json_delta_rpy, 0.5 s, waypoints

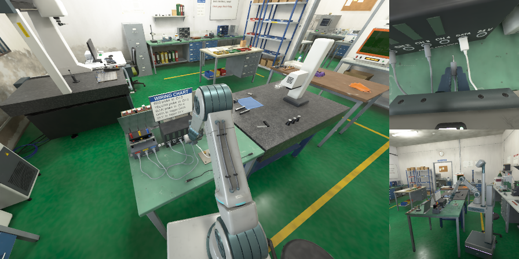R 634 52 60, 43 8 -90, 20 -98 0, 11. Base. Head -10 42. Camera 6 136 748, 73 -13 -67, -17 -98 0

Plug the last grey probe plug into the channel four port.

{"arm": {"position": {"x": 15.1, "y": 16.7, "z": -9.1}, "rotation": {"roll": 0.2, "pitch": 0.0, "yaw": 5.7}, "grip": 0.00}, "base": {"forward": 0.1, "left": 0.0, "turn_left": 0.0}}
